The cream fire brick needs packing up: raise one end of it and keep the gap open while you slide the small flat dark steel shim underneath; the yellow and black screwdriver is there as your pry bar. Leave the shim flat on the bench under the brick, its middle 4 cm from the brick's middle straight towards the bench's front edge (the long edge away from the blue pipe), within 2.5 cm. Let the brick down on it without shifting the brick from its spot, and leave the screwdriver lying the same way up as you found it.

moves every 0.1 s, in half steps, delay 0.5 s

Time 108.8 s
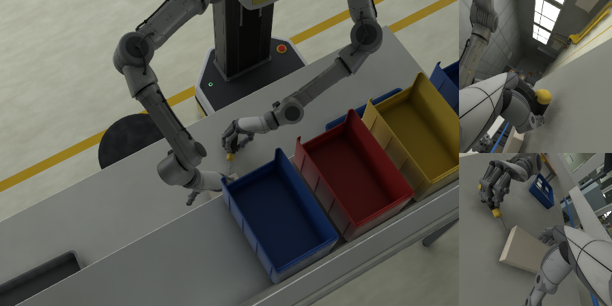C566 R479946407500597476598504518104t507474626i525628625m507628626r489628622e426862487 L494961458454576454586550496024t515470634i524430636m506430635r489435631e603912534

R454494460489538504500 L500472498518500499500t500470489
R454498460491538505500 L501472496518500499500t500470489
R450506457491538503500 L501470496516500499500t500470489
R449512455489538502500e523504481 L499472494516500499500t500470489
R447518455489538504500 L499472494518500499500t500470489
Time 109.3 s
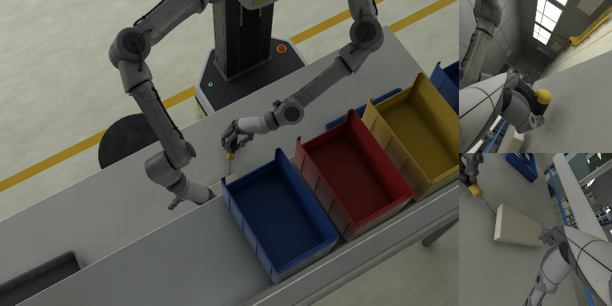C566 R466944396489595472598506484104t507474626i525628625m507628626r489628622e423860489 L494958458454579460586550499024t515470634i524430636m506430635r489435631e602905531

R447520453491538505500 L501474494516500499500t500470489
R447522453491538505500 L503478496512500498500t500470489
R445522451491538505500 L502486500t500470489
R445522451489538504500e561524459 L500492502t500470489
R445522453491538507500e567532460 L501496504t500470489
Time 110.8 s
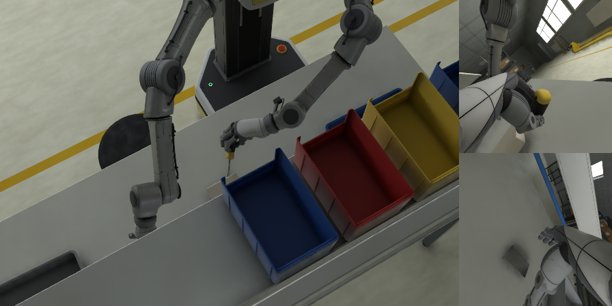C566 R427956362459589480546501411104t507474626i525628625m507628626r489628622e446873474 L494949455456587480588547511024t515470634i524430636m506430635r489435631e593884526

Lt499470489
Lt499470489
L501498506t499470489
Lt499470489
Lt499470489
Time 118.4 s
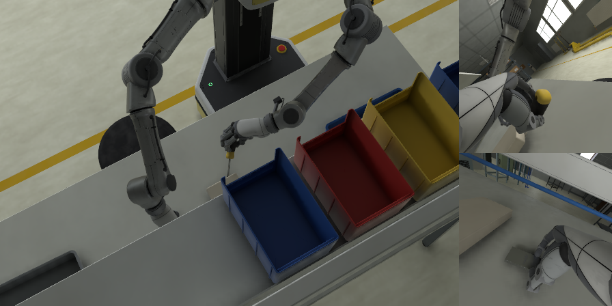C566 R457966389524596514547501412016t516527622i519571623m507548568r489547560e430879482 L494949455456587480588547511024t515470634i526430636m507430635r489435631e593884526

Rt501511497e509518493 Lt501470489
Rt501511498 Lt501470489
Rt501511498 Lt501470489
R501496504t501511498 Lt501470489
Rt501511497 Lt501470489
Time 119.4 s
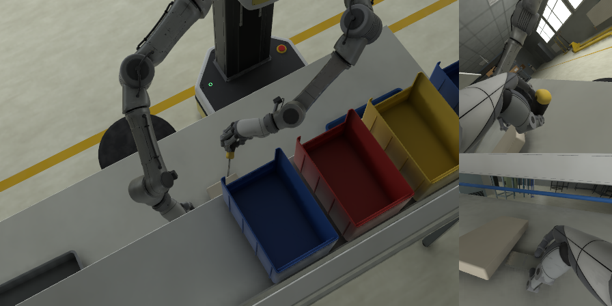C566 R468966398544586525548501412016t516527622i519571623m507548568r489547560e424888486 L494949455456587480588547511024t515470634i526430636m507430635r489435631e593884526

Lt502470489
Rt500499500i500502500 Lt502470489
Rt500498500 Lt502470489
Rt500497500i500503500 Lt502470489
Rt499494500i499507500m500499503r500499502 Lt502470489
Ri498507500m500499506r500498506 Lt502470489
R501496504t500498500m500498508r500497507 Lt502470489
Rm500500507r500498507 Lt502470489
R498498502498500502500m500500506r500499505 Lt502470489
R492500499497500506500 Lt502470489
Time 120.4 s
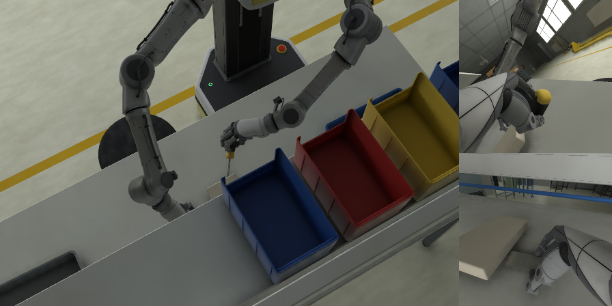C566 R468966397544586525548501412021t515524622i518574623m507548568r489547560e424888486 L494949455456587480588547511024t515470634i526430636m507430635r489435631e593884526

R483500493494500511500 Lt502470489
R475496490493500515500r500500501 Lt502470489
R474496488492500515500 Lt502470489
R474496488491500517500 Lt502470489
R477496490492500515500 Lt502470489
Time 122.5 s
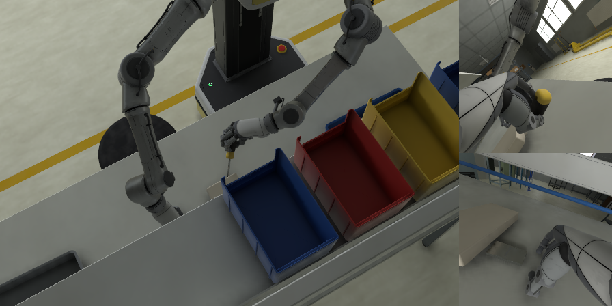C566 R459967392529594517548502412026t515521622i517580623m507547580r489543571e424885486 L494949455456587480588547511024t515470634i526430636m507430635r489435631e593884526

R505498505503500496500t502511500i501490500 Lt503470489
R505498505503500496500t502510500i501490500 Lt503470489
R505496505503500496500t500504499i501495499r500500499 Lt503470489
R507496507501500496500t500500501i500499500r499500500 Lt503470489
R513496510503500492500t500502500i500498500r500500501 Lt503470489i497519494
R520496513506500489500t501506499i501494498m500501499r500500499 Lt503470489
R527496519508500485500t500501500i500499500m500501501r501500500 Lt503470489
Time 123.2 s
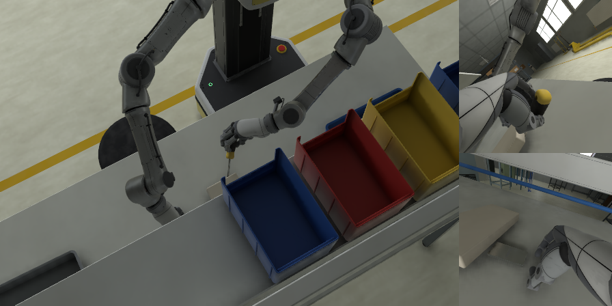C566 R459967393531593518548502412010t517532622i518570624m507547580r489543571e424886486 L494949455456587480588547511024t515470634i526430636m508430635r489435631e593884526

R535498524509500481500t500502500i500499500 Lt503470489
R538500526509500479500t500499500i500501501m500500501r500500501 Lt503470489
R538500526509500483500 Lt503470489
R536498526506500491500t500499500 Lt503470489
R533496524503500496500 Lt504470489
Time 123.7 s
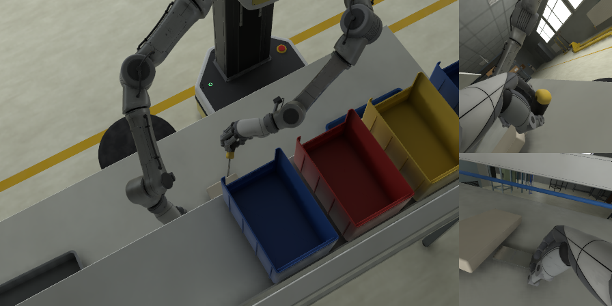C566 R463967394537590522548502412001t518538622i519563622m507547579r489543571e425887485 L494949455456587480588547511024t515470634i526430636m508430635r489435631e593884526

R533494522 Lt504470489
R531496521 Lt504470489
R525496518 Lt504470489
R520496515 Lt504470489i497519493
R518496513i499500500 Lt504470489
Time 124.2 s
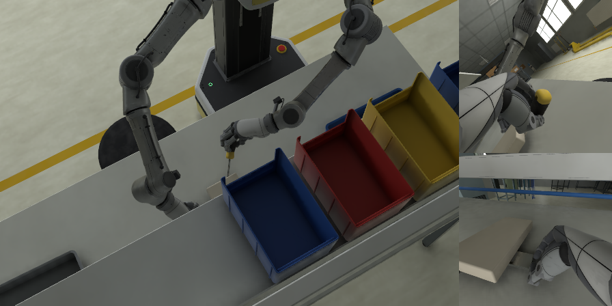C566 R472967400548583527548501412002t517537622i519564623m507547580r489543572e423890486 L494949455456587480588547511024t515470634i526430636m508430635r489435631e593884526

R516496511 Lt504470489
R511496508 Lt504470489
R507496507t500500501 Lt504470489
Lt504470489
Lt504470489
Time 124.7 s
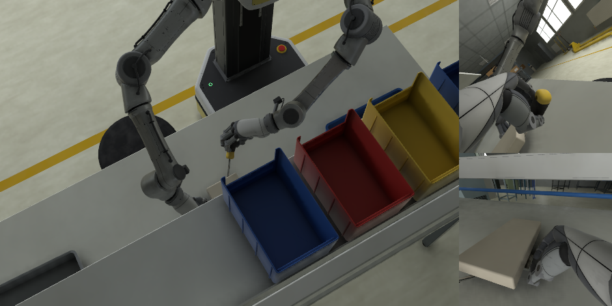C566 R479967404548583528548501412003t517537622i519564623m507547580r489543572e421887488 L494949455456587480588547511024t515470634i525430636m508430635r489435631e593884526

Lt504470489
Lt504470489
R500496502t500497500i500502500 Lt504470489
R492494497t499493500i499507500 Lt504470489
R481488491t499490500i499511500 Lt504470489
R470482487t498490500i498512500 Lt504470489
R462472486t499490500i499510500 L501498506t504470489
R456456487t498490501i499509501 L501502506496500501500t504470489
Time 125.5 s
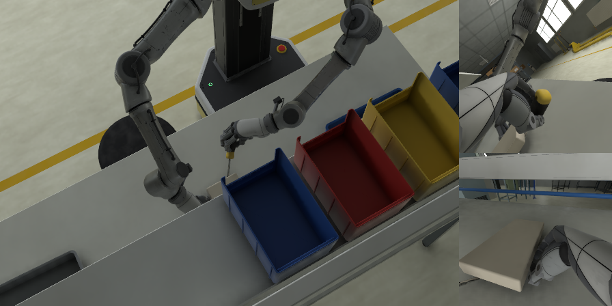C566 R481967405548583528548501412003t517537623i518565624m507547580r489543572e421887488 L494949455456587480588547511024t515470634i525430636m508430635r489435631e593884526

R457446491498496500500t498489505i500509505 L501510508492500501500t504470489
R465446504495490503500t498489505i500507505 L502516512486500502500t504470489
R474454520493480507500t499495503 L502522512484502501500t504470489
R484464534491470509500i500501501 L502524512481502503500t505470489
R487470540490466511500 L502524512481500503500t505470489m499510497
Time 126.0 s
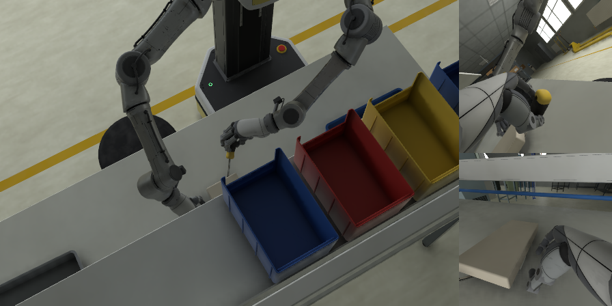C566 R475964402548583528548501412022t515524623i517579624m507547580r489543572e421887488 L494949455456587480588547511024t515470634i525430636m508430635r489435631e593884526

R491474545490462511500 L502524512481500503500t505470489
R490472547488462510500 L502524511482500501500t505470489
R492474547488462510500e495476507 L500524510482500501500t505470489
R490474547488462512500e495474507 L502520514484500501500t505470489m499510496
R492474547488462512500 L502514525488500502500
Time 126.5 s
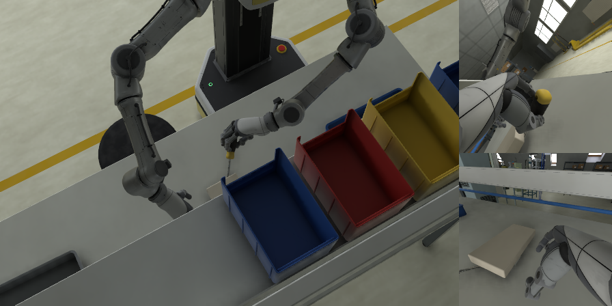C566 R466953404541586529559499419039t513512628i517589629m507547580r489543572e418882490 L494953457455584470587549505024t515470634i525430636m508430635r489435631e599893528

R492476549488462512500 L504508535492500501500
R492474549488462510500 L503502545
R492474549490462511500 L504500551
R492474547490462511500 L504498553t504475492i498515495m500508497
R493476543490466511500 L504496549t504479494i498513496m500507498
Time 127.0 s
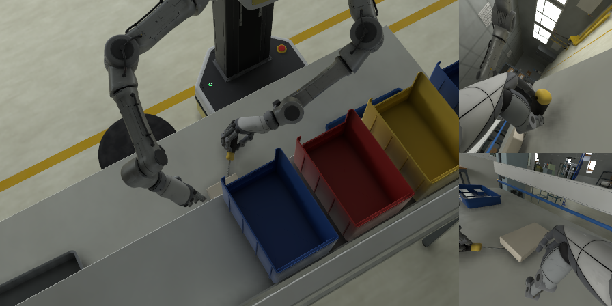C566 R463947415522593530582499443039t513513628i516589629m507547580r489543572e414875494 L494960459454577457586550497024t515470634i525430636m507429635r489435631e603908533

R494482536492472509500 L503498541
R494486525495482507500 L503498529
R498492514497490504500 L502498514
hold
hold
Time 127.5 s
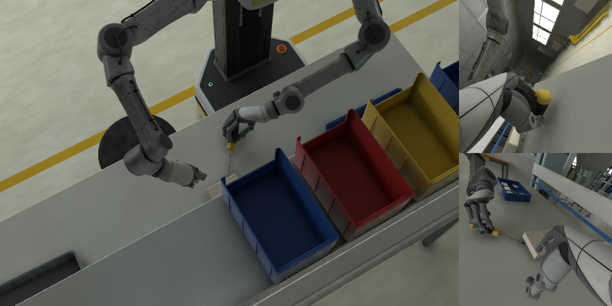C566 R460941426503597524596503473039t513513628i516589629m507547580r489543572e410869499 L495961469454576454586550496024t515470634i525430636m507430635r489435631e611916538

hold
hold
hold
Rt500499502i500502502m500500503
Rt499494505i502509506m499503519r500498510
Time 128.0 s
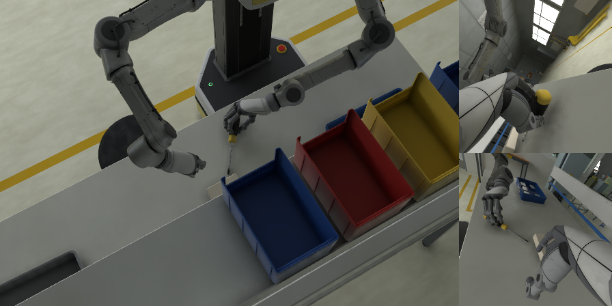C566 R458939431495598519599507487039t513513628i516589629m507547580r489543572e409866501 L496961475454576454586550496025t515471634i525430636m507430635r489435631e614919540

Rt497486506i505516506m498523543r499507537
Rt497482504i506518503m499550548r498536555
Rt498485500i506511500m501559531r500565544
Ri504505499r500559519
Rm501518500
Rm500506499r500512498
Rt500503501i500497501m500499500r500501499 L499498504
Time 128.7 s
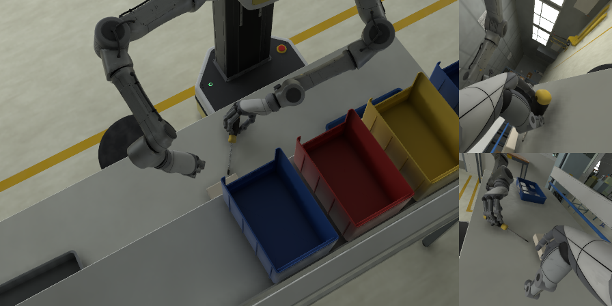C566 R458939431495598520599507487055t511505633i519600635m506552605r488541588e409866501 L496961475454576454586550496025t515471634i525430636m507430635r489435631e614919540

Rt501507501i500493501m500495500r500495500 L499498506499500496500
Rt502510500i500490500m500491500r500491500 L498498510498498489500
Rt502510500i500490500m500490500r500490500 L495496515495494481500
Rt502509500i500491500m500490500r500490500 L493496519492492474500
Rt502510500i500490500m500490500r500490500 L493498521493492470500t504475492i498515495
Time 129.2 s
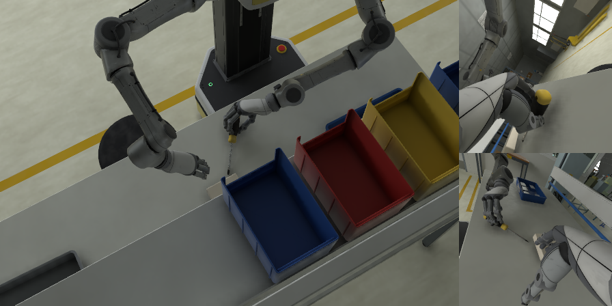C566 R458939431495598520599507487104t509490633i525612635m506612635r488611632e409866501 L496961475454576454586550496025t515471634i525430636m507430635r489435631e614919540

Rt502510500i500490500m500489500r500490500 L493500521493492468500t504472490i498517494m499509497
Rt502510500i500491500m500489500r500490500 L493506519493490468500t505469489i498518494
Rt500505500i500497500m500498500r500495500 L495510517494490473500t505469489
Rt500498500m500499500r500499500 L496510513496492477500t505470489i498518493m500510496
Rt500499500i500498500m500498500r500498500 L498506510497494483500t504470489
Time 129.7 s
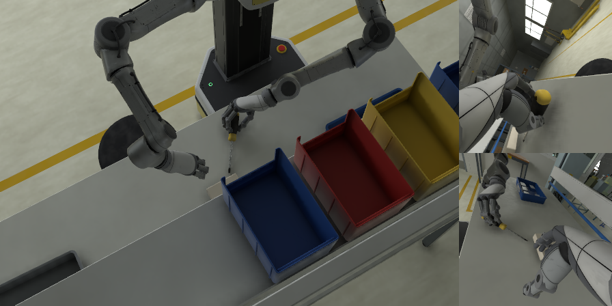C566 R458939431495598520599507487076t511505634i525596636m506598635r488598631e409866501 L495961477467579449593537497025t515471634i525430636m507429635r489435631e613912536

Rt500505500i500497500m500498500 L501502508498496489500t504470489
Rt501517498i499491499m500496499 Lt504471490i498517494m500509497
Rt500501500i500499500m500499500 Lt504471490
Ri500502500 Lt504474491i498516495m500508497
Rt499493501 L500500502t503476493i498514496
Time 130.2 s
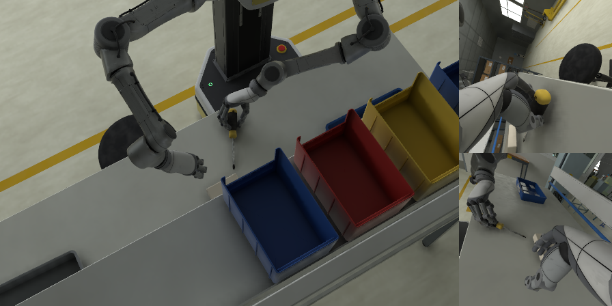C566 R458939431495598520599507487057t513514634i525587636m506589635r488588631e409866501 L495963480489582443599516503024t515470634i525430636m506429635r489435631e607904532

Lt501490498i499506499m500503499
Lt500500499i500499500m499500500
Lt500500499m500499500r500499500
Lt500499500m500499500r500498500
Lt500499500i500498500m500498500r500498500
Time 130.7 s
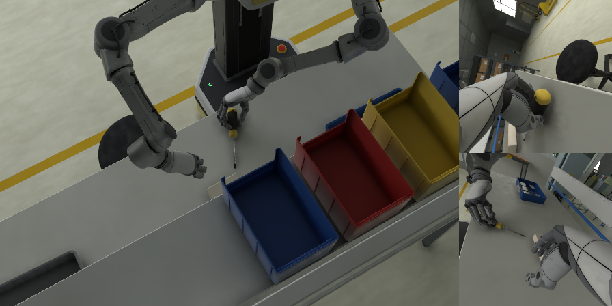C566 R458939431495598520599507487049t513519634i525584635m506585635r488586631e409866501 L495964481493581442599511505024t515470634i525430635m507429635r489435631e605902531

Lt500501500i500496500m500497500r500497500
Lt499504499i500491500m500494500r500493500
Lt499508499i500487500m500491500r500490500
Lt499509500i500485500m500490501r500489500
L502498502i500493500r500488500
